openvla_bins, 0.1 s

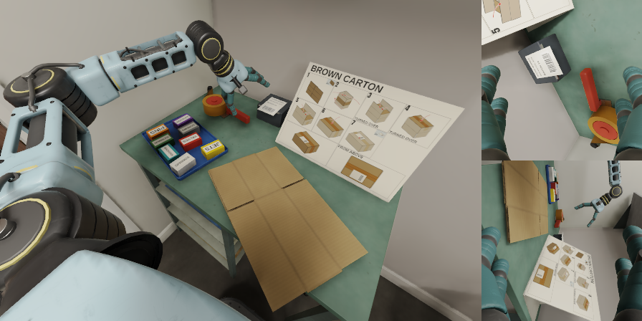R 387 255 285, -73 -43 53, -5 -74 -67, 112, tips 19 -66 131, 19 66 131, -19 66 131, -19 -66 131. L 19 -208 625, 45 24 86, -76 61 23, 112, tips 19 66 131, 19 -66 131, -19 -66 131, -19 66 131. Base. Head 34 49. Camera 546, 0 -66 -75

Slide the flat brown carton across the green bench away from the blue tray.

128 136 139 131 127 129 225 128 133 128 128 123 128 128 123 128 128 133 128 127 139 132 112 123 135 255 128 128 128 128 128 128 128 128 128 128 128 128 128 128 128 128 128
